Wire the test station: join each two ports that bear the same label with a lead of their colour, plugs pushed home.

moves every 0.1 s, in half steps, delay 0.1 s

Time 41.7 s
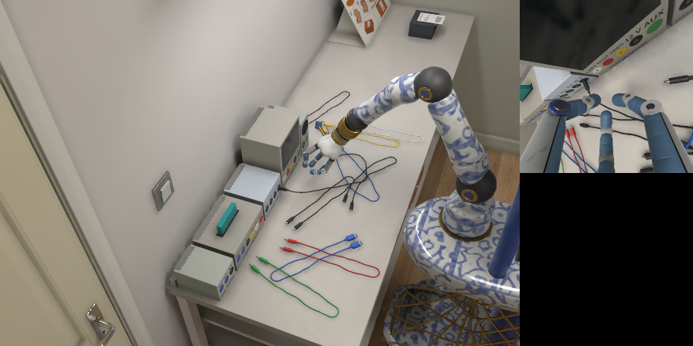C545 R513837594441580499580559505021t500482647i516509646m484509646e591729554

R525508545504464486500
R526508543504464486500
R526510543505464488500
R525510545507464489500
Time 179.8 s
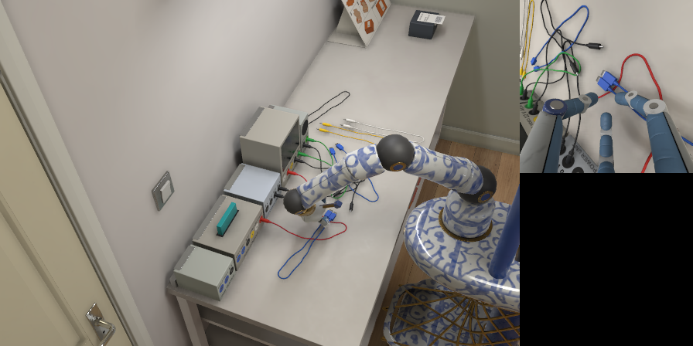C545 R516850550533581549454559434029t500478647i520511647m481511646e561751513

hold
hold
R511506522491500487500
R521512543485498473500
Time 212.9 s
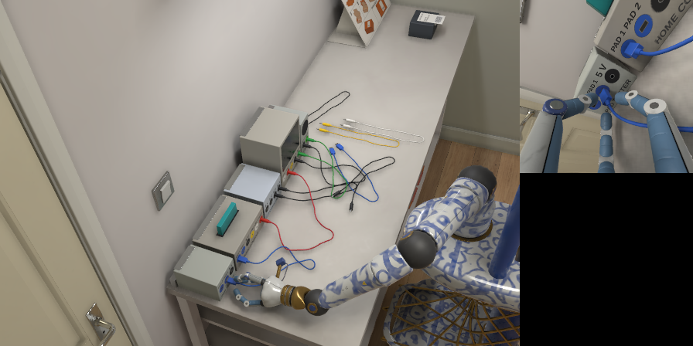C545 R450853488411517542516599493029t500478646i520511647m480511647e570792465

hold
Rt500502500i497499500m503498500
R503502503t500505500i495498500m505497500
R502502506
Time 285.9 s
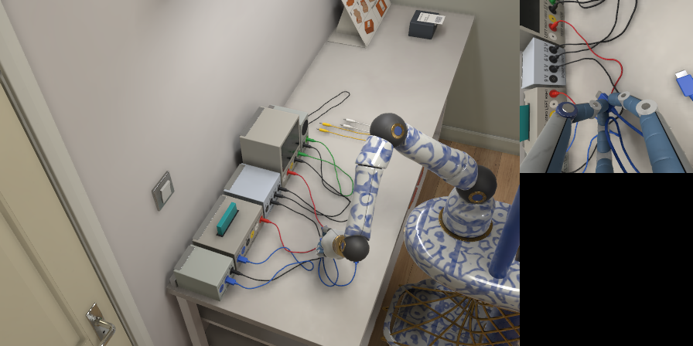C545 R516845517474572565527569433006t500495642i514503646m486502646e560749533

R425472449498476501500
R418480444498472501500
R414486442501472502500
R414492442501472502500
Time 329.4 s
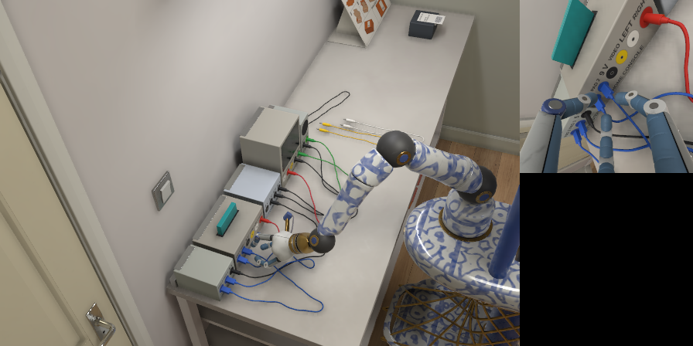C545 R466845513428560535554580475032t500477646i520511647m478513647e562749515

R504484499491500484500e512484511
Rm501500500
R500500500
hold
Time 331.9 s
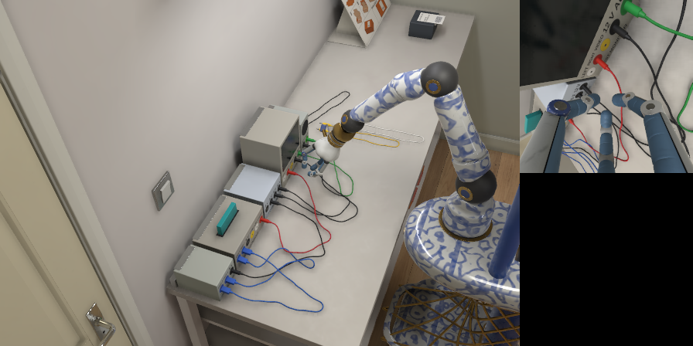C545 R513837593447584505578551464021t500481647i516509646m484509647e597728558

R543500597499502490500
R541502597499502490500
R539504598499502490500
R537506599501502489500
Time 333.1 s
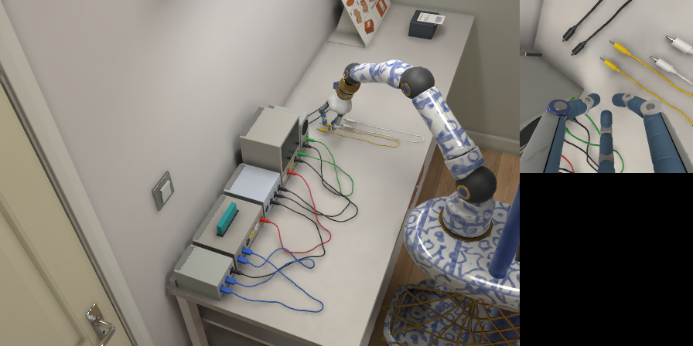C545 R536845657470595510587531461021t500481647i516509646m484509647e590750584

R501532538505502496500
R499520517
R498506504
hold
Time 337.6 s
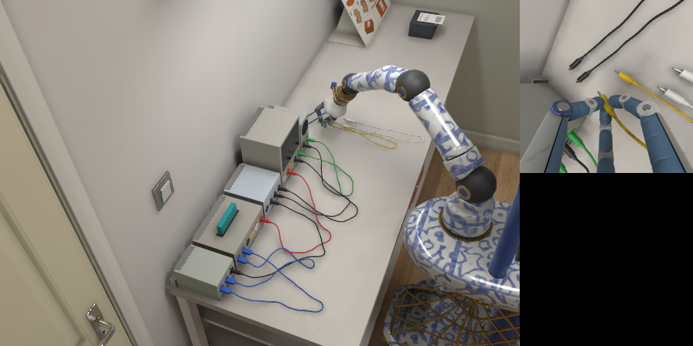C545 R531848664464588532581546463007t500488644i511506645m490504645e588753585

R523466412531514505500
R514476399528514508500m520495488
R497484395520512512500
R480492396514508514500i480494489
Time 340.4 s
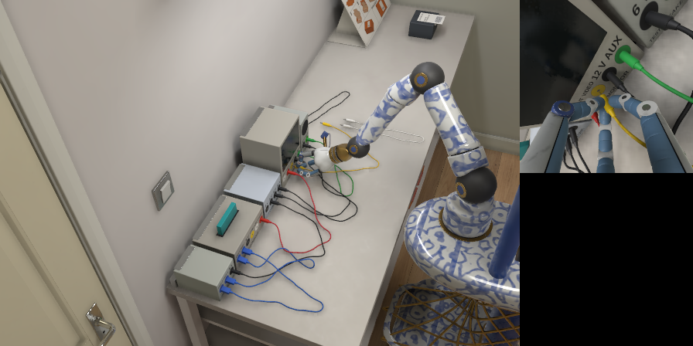C545 R504852608425559529555581479007t500489644i512506645m490504646e598748587

hold
hold
R493500504t500512493i479488486m522490485
R490500506t500516490i474485481m526487480
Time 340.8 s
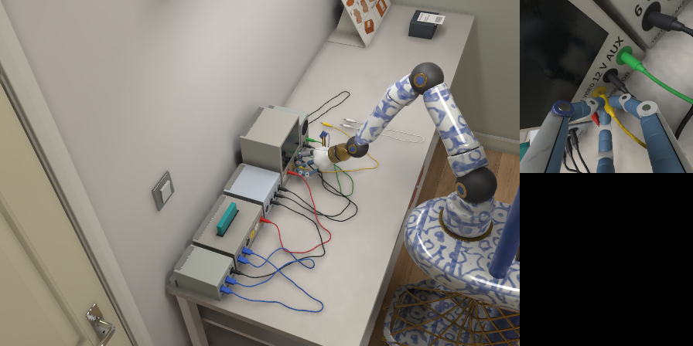C545 R503852608425559529555580479007t500489644i511506645m490504646e597749587

R487500506t500516490i473485480m527486479
R484500509
R482502510
R482502510
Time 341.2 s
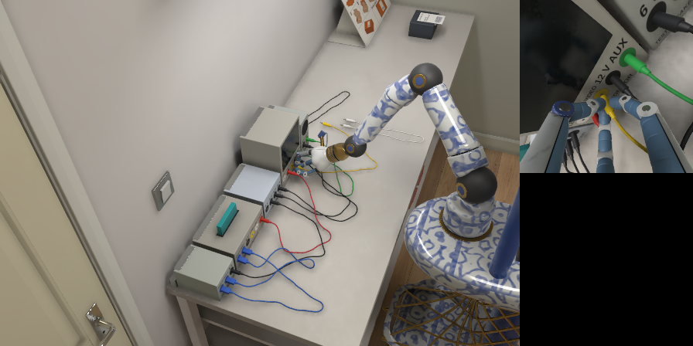C545 R502852609425560529556580478005t500491643i510507645m490503646e596749587

hold
hold
R492502506t500514492
R497500503t500508495i482487487m520491486
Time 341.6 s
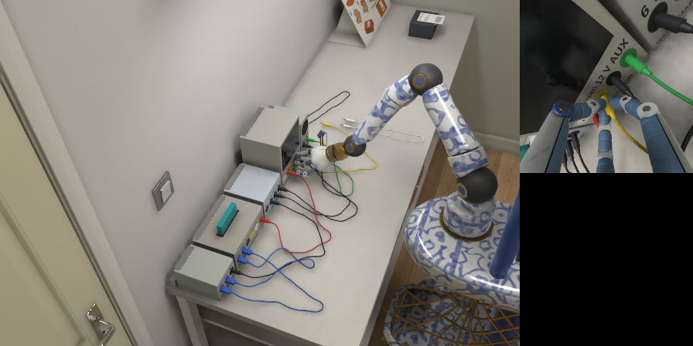C545 R501852609425560528556580478005t500491642i509508645m490503646e596749587

R498498501t500497501i496495497m505500496
R498500501501500502500t500490504i507501501m494507501
R503502500503502510500t500489504i508502501m493508501
R509504498508502519500t500490503i510502501m492508501
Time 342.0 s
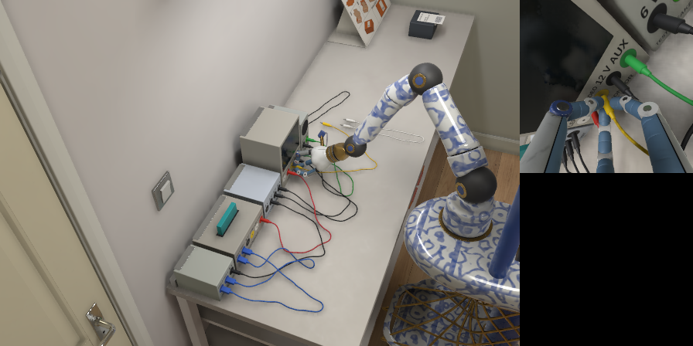C545 R502852609424558529554581479012t500485645i511509645m488504645e596749587

R513508497511504525500t500496501i510502502m492508502
R516508494512506529500i511503503m492508502
R516508494512506532500t500501499i511504503m492507502
R516506494512506532500t500501500i510506503m494504502
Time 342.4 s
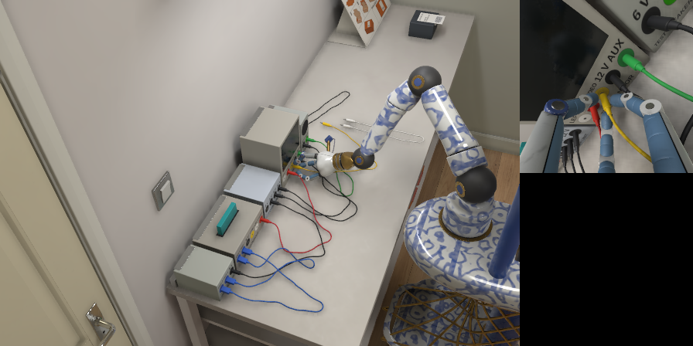C545 R504852608416541536538591485024t500479647i516507645m482512646e598757594

R517506496513506531500i508506503
R516506494512506529500i506506502m501498500
R510504497508502519500m504496500
Rm504496499
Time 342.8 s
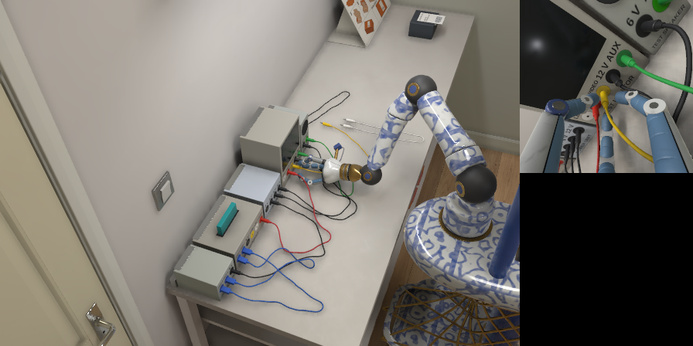C545 R506853607411519542517598492031t500480647i521512647m479514647e599770601

Ri501502501
Ri500501501
Rt500504500i498499500m503498500
R500498497t500506500i493496499m504497500
R499498493500502503500t500506500i493495499m504497500
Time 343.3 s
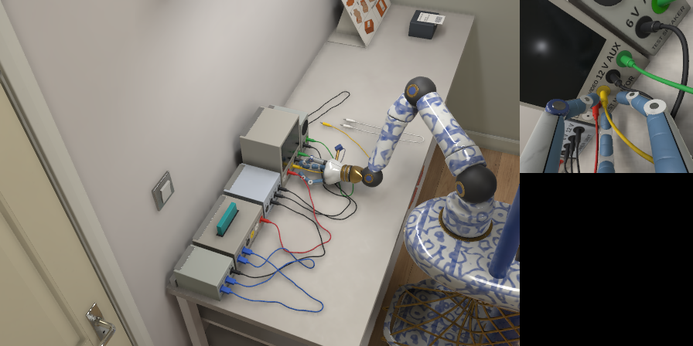C545 R507853607411518542516598493027t500480647i521513648m482510647e599772602

Rt500506500i494495499m505497500
R499500498500500500500t500506500i494496499m505498500
Ri495497500m505498500
Ri495497500m504498500
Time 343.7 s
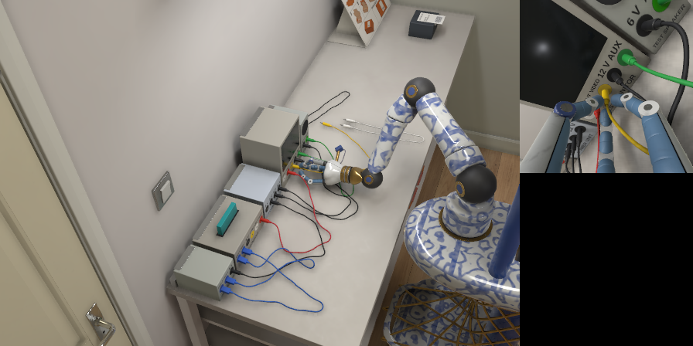C545 R506853606411517542515599493012t500488647i513508647m488507647e598773602

R501500502t500504498i496498498m504497498
R500500506t500500499i498499500m501499500
R497498508t500499500i498499500
R492498506m501500500e493496495
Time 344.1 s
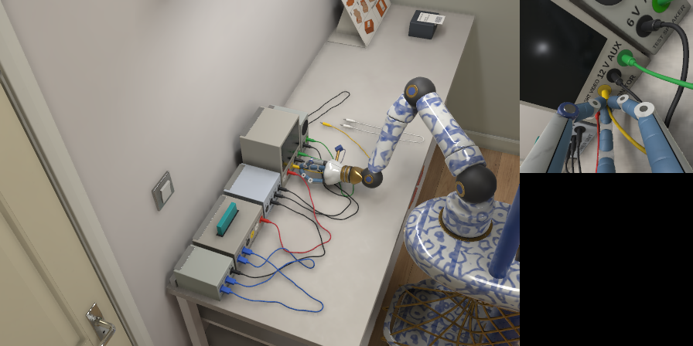C545 R506853606411517542515599493004t500491646i509506646m491505646e598773602

R487500506
R485500505i498499499m502499499
R482500507
R481500508i498498499
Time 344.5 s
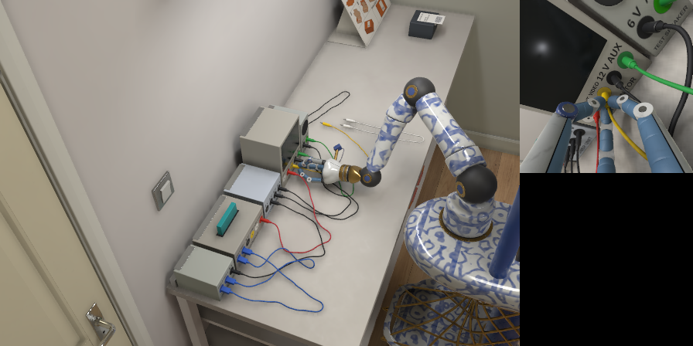C545 R505853607411517542515599492005t500490647i509506647m491506647e598772602

R479498510i497498499
R478498511m502498500
Rt500502499i496497498
R494498502t500503499i495497498m504497499
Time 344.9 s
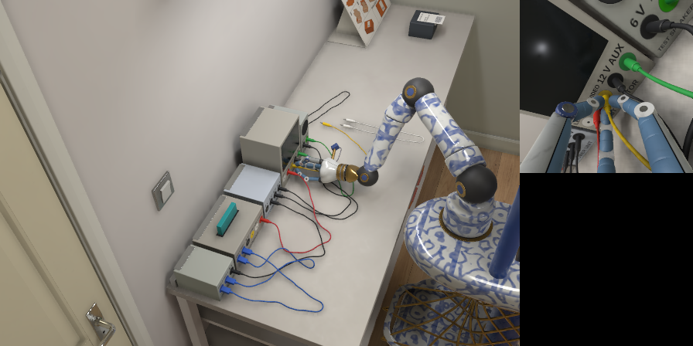C545 R503853609411517542515599492008t500489647i511506648m489507648e597773601

R496498501i495496498m505497498
Ri495496497
Rt500501498i497497497m503497497
Rt500494498i502500497m498500497
R498498501t500490498i506502497m494502497
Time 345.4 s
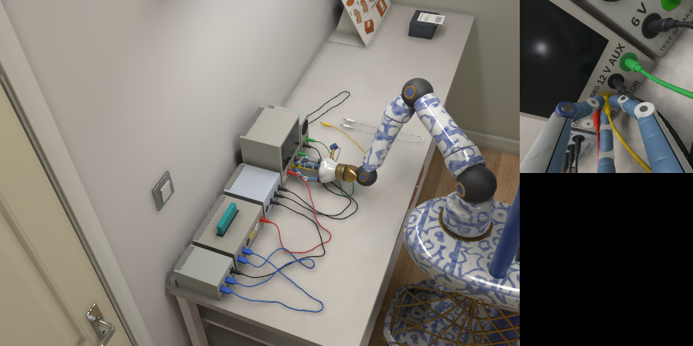C545 R502853609411517542515599492008t500488647i511506647m489506647e596773601

R501498502t500490499i507503498m493503498
R501500502499500498500t500495501i507503499m493503499
R506500500495500488500t500500501i507503501m495503500
R509496498491500477500i508504502m496502501
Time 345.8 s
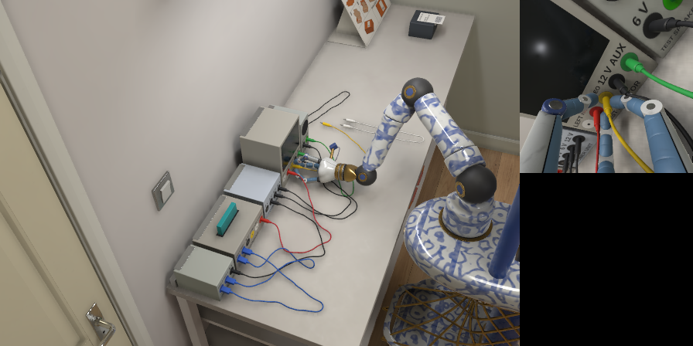C545 R502853609411519542517598492022t500478646i514507643m483509645e596773601

R515488495487500472500
R518478493487500472500i507503503m498501501
R519472492487500472500i506502503m499501501
R519472492487500472500m500499501
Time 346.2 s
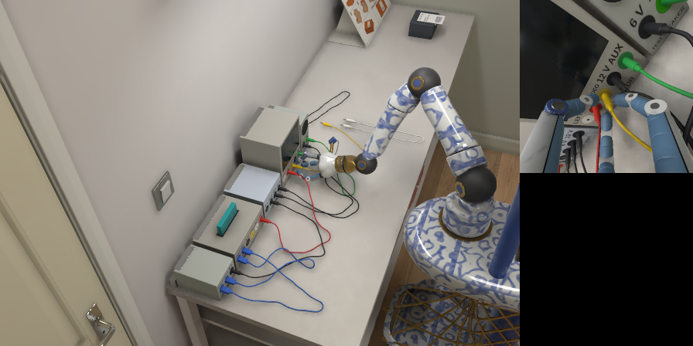C545 R505850608417539539535592483028t500480646i519512645m480512646e599759596

R516472491487500472500i501499501
R512472492487500469500i497498500m502498500
R512472492487500469500i496498499m502499500
R512474492488500474500
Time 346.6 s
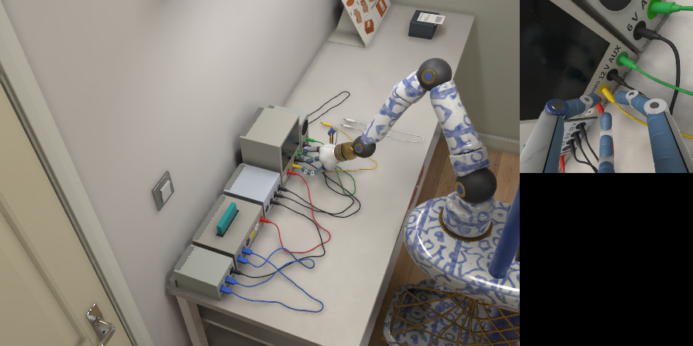C545 R509845606428560535554580475027t500480646i520511647m481511646e601743583

R507482496491500484500
Ri499500500
hold
hold
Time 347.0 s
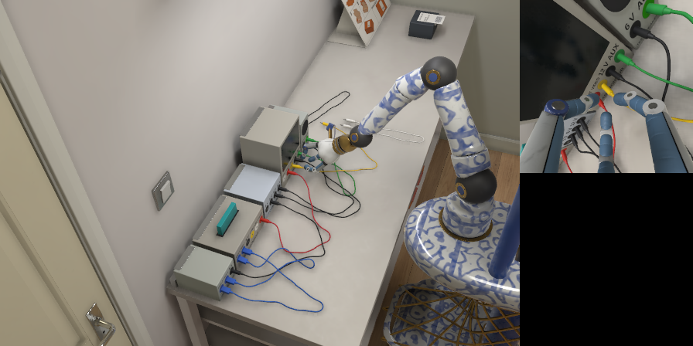C545 R510842605434568531561573471025t500480646i518510646m482510646e601736575

R498510501506500513500
R494520502513500528500e507544560
R493522504516500534500e502560570
R493522501516500534500
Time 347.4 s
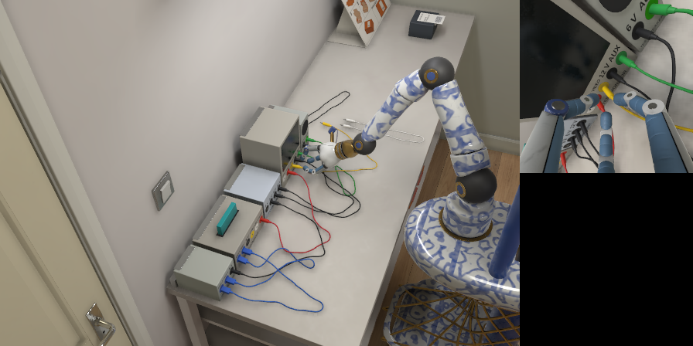C545 R509845606426557535552582476025t500480646i518510646m482510646e602740581

R494522502516500534500
R495522504516500534500
R494522502516500534500
R496524501514500532500
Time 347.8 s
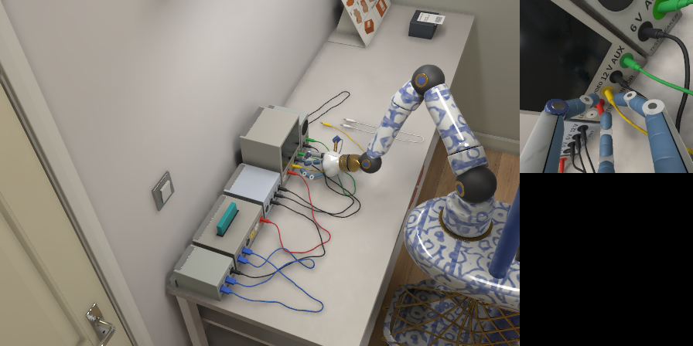C545 R507849606415533541530594486025t500480646i518510646m482510646e601756595

R497524503511500525500
R498522501506500513500
R500514500502500506500
R500506500
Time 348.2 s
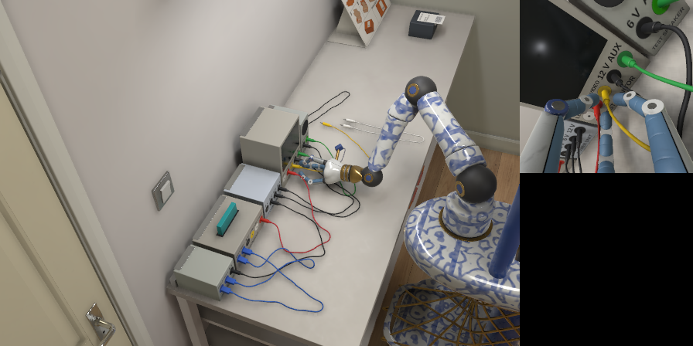C545 R507853606411518542516598492025t500480646i518509646m482510646e599772602

hold
hold
Rt500502500i498500500m502499500
Rt500504500i496499500m504498500
Rt500504500i496498500m504498500
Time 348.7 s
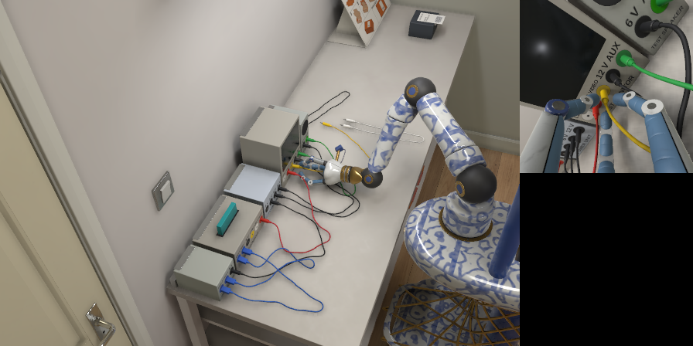C545 R507853606411517542515599493023t500481646i517509646m483510646e599773603

Rt500504500i496498500m504498500
R500498500t500504500i496498500m504498500
Rt500504500i496498500m504498500
R498500501t500504500i496498500m504497500
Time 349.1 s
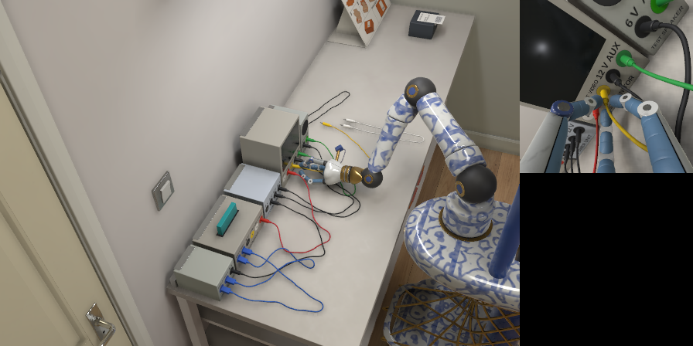C545 R507853606411517542515599493012t500486646i512507646m487507647e599773603

R497500503t500501500i498499499m503498499
R494500502t500507497i491495495m509495495
R490498503t500501499i498499499m502499499
R488498505t500506497i493495496m508496496
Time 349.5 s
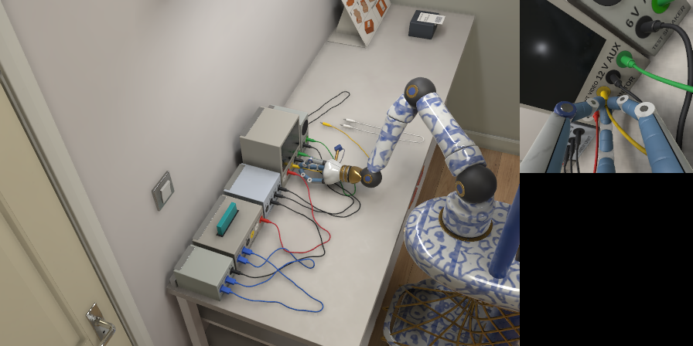C545 R506853607411517542515599492003t500490646i508505645m492504645e599773603

R484500506t500509495i488492493m512493493
R482500507t500511494i485490490m515491490
R479500510t500512494i483489489m516490489
R477500509i483489488m517489488
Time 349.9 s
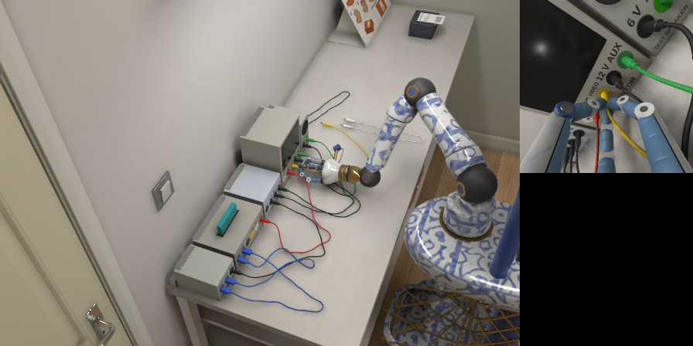C545 R505853607411517542516598492001t500492644i508506645m493505645e598774602

R477500509t500512494
hold
hold
R490500506m516489489
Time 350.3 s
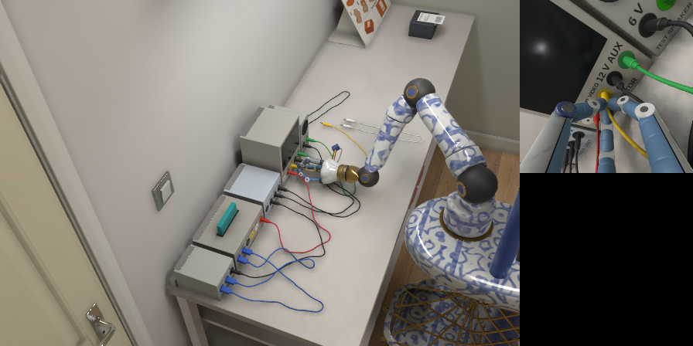C545 R504853608411518542516598492001t500492644i507506645m493505645e598774602

R497500503t500506497i489492493m510493493
R498500501t500496501i501499499m499499499
R498498501499498498500t500489502i509504501m490504501
R500498500495498488500t500488503i511504502m489505502
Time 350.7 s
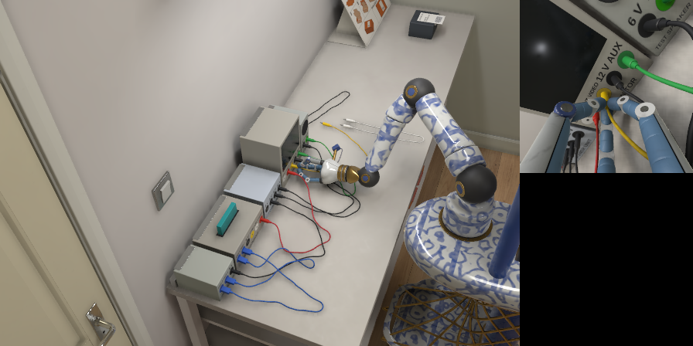C545 R504853608411518542516598492004t500490644i508506645m492505645e598774603

R504496499492500478500t500489502i511505502m490505502
R512486495488500474500t500496501i508504502m496503501
R513478494487500472500i506503501
R513472494487500472500t500501500i504502501m501500500
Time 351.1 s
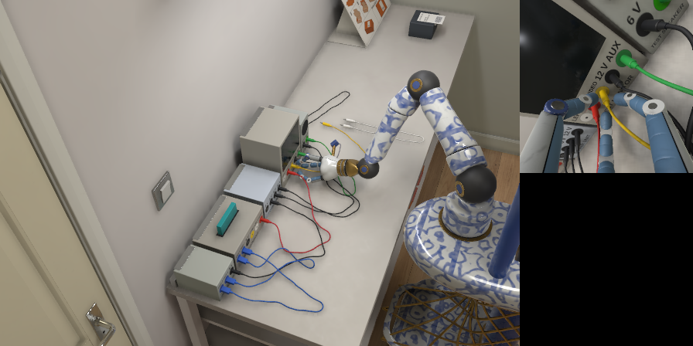C545 R506852607415534540531594486027t500478647i519511647m482511647e599764599

R510472494487500472500
R510472494487500469500i498499500
R509472495487500469500i497498499
R509472495487500472500i496498499
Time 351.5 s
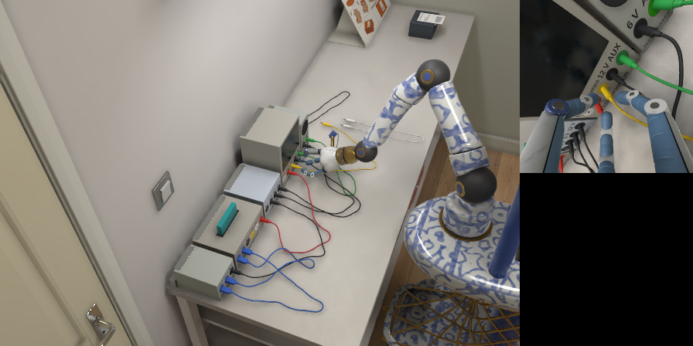C545 R508847606424555536550584477027t500479647i521512647m483511646e602747588

R509474495488500474500
R505482496493500482500
hold
hold
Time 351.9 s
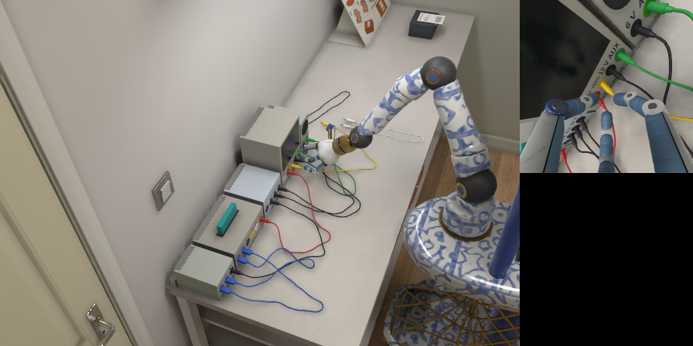C545 R510843605434568531562573471025t500479647i518510646m483510646e601736575

hold
R521482503499500498500t500502499i499499500m501499500
R543468513499502496500t500505498i495497498m505497498
R556470541495504491500t500502500i499499500m501499500
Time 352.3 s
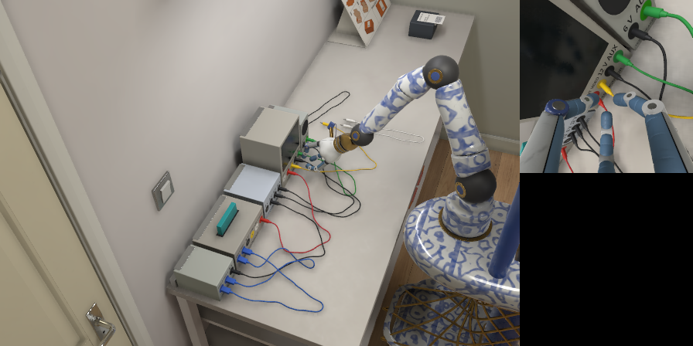C545 R513840605435569531562572471023t500480646i517510646m483510646e603735574

R557484573491504484500t500505498i494497497m506496497
R554494594490504479500t500498501i501501501m499500501
R549496598490504479500t500498501m498501501
R544496601492506481500
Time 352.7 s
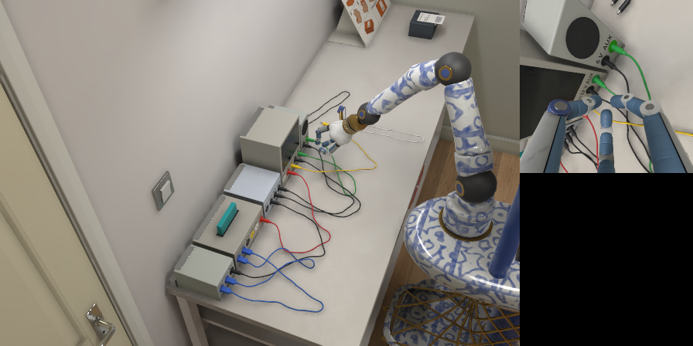C545 R525837621444578529569563465017t500483646i514508645m486508645e610731572

R543498603490506482500e490520525
R540502603489506481500e486530536
R537506605490506479500e478538542
R530512603492506481500
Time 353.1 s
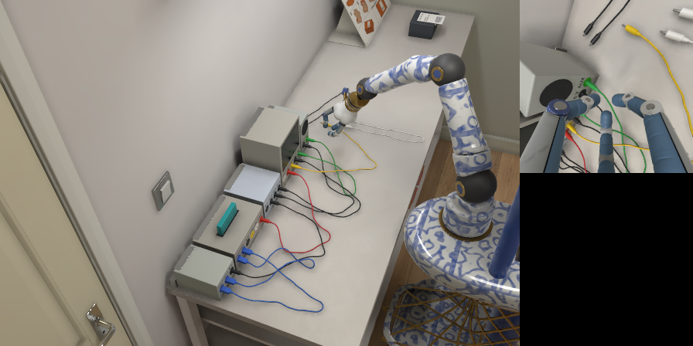C545 R535837643457587524576549457021t500481647i516509646m484509646e608736578

R524520603492506481500
R515530598490506482500
R507538589491506484500
R499542564495504488500
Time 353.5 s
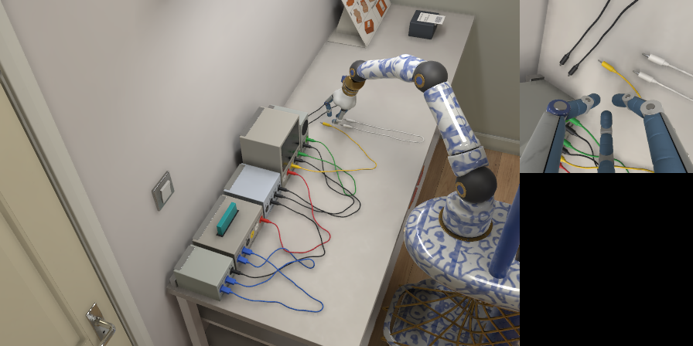C545 R540843665470594517580534450021t500481647i516509646m484509646e601749589

R494540536498502494500
R493524516
hold
hold
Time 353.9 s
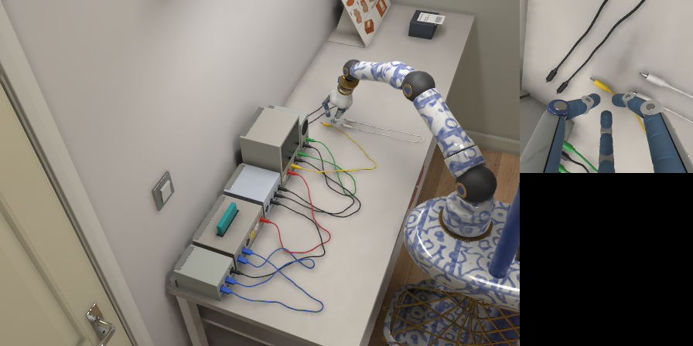C545 R540850672475596515581530449021t500481647i516509646m484509646e595763596

hold
hold
R488520510500500497500
R477540519499498496500
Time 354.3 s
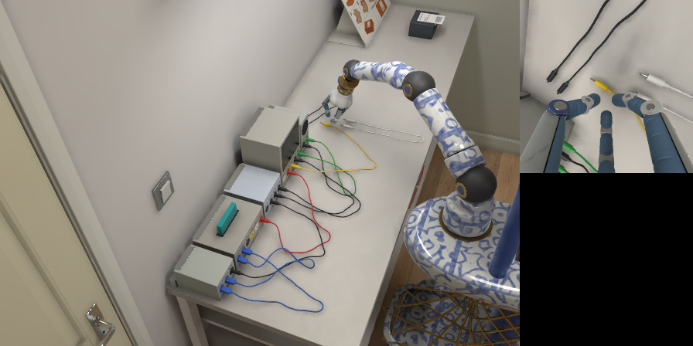C545 R539850672475595516580530449021t500481647i516509646m484509646e595763596

R477544519
R486536512
R494524505500498500500
R497516503
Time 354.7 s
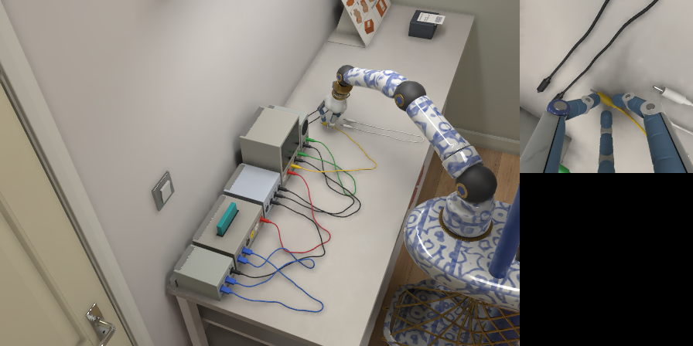C545 R536859676476596515582528449021t500481647i516509646m484509646e591774599

R498510501
R497504500
R496504501
R494502502
